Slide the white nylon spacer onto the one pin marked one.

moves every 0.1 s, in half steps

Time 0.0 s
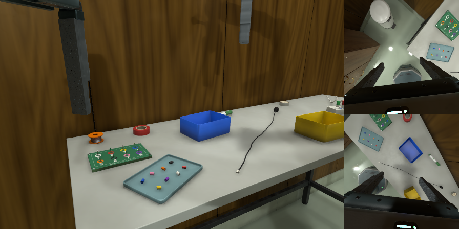C516 R554495412500600500532500595128e639431399 L465519303500600500532500595128e497485232

R503498497500500500460 L502498496
R511504498501502504460
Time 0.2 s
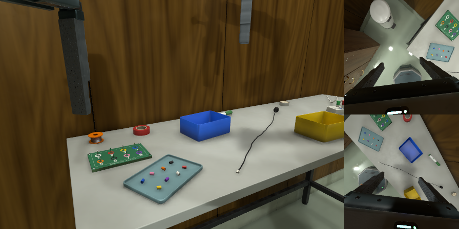C516 R554495412500600500532500595123e639431399 L465519303500600500532500595128e497485232

R528514499502506514460
R547526498504512523460
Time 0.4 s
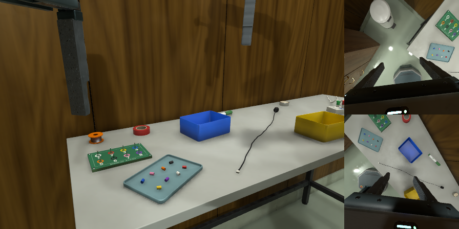C516 R557497412495600501534501594069e643433401 L464519303500600500532500595128e497485232

R558536496506514530460
R560540495504516531461
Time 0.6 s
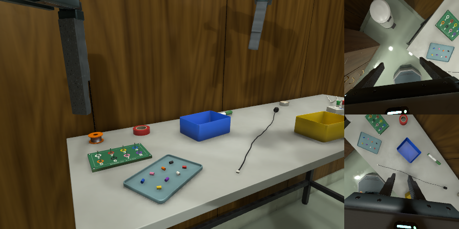C516 R563500412486599503539503592030e654439404 L465519303500600500532500595128e497485232

R544536492503514524500
R532532490502512517500e555592526
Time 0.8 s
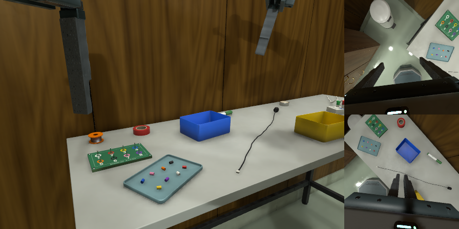C516 R566504412478597505542506590015e664450407 L465519303500600500532500595128e497485232

R525526491502512511500e536588525 L499500499
R525524491502510511500e527596524 L500500497
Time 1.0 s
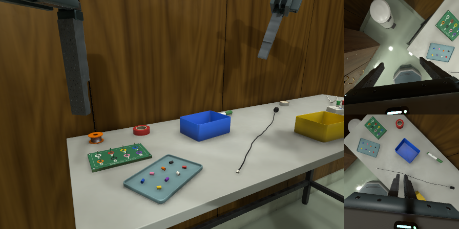C516 R568506411474596506545507589015e668458409 L465519303500600500532500595128e497485232

R527524494502510511500e521606524
R525524491501510510500e515600519
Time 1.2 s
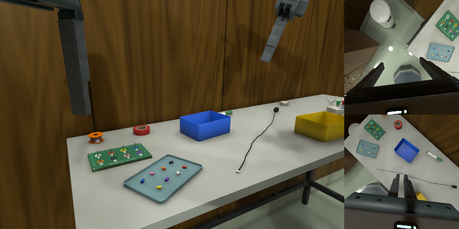C516 R570509411470595507548508587015e671468411 L465519303500600500532500595128e497485232

R518524487502512509500e512570511
R514526485503512506500e524524497 L500498497
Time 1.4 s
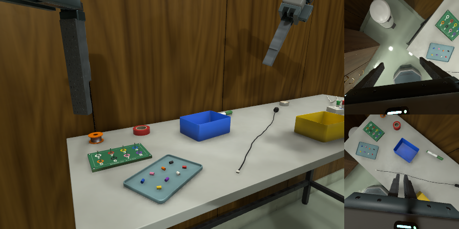C516 R571511410468594509551509586015e672476412 L465519303500600500532500595128e497485232

R512526484503512506500e535484485
R515526484503512506500e544464477
